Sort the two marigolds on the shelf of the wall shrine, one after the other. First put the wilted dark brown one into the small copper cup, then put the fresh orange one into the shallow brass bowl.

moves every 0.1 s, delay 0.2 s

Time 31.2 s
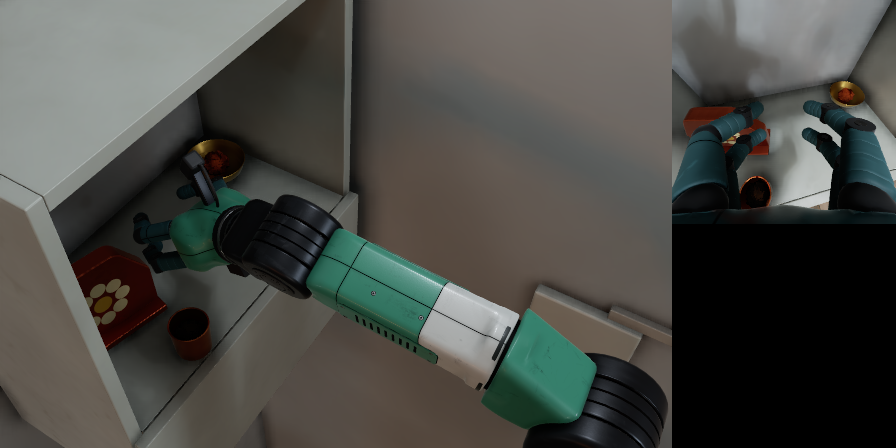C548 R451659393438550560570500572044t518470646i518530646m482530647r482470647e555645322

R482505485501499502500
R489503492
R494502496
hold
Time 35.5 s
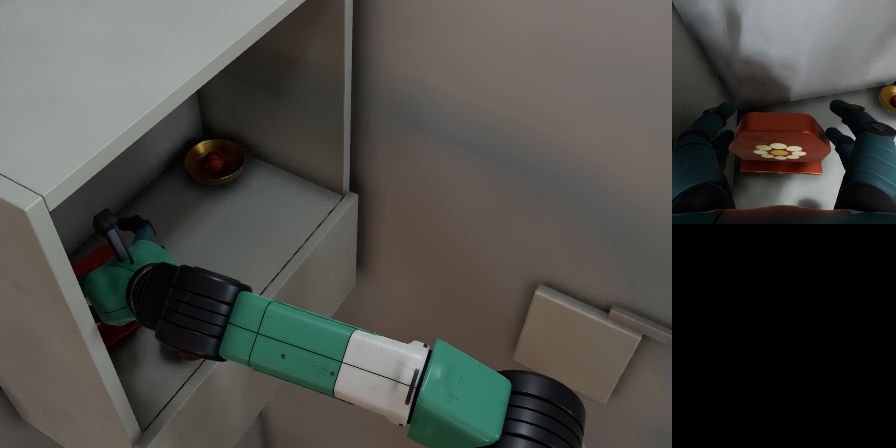C548 R430667385435547560567500574105t519436648i518557647m482558647r482429647e541651322

hold
Rt500505500
hold
Rt500495496i500522498m500503499r500509499
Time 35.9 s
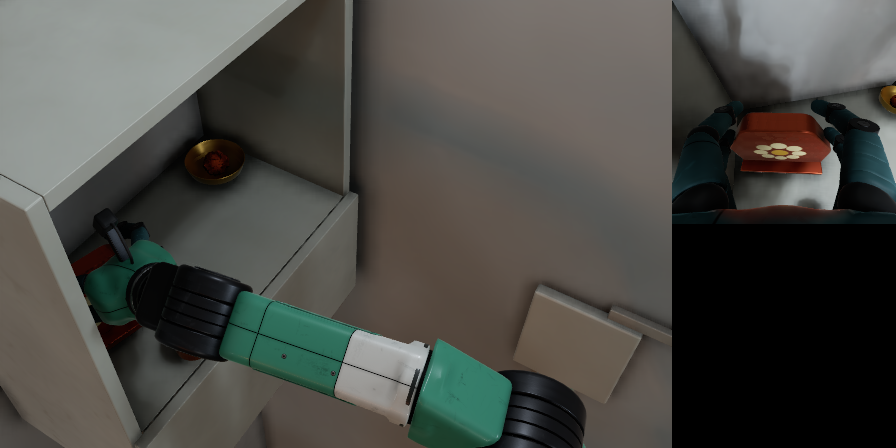C548 R430667385435547560567500574075t519447651i518537648m482557648r482431647e541651322

Rr500511499
Rt500495497r500514498
Rr500515499
Rm500497500r500515500
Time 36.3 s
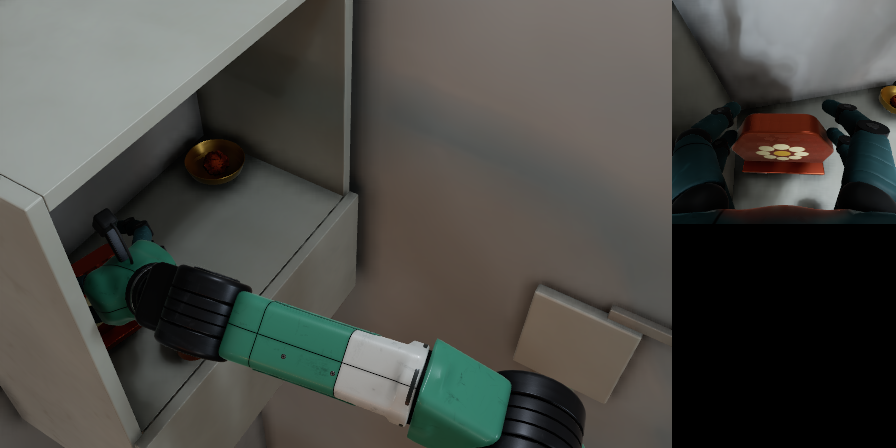C548 R430667385435547560568500574098t518442647i518556647m482562646r482435645e541651322

Rm500495501r500514501
Rm500493501r500513502
Rm500491501
Rm500490502r500513503
R502500505500499500500m500489502r500514503
R504501509500498500500m500488502r500514503
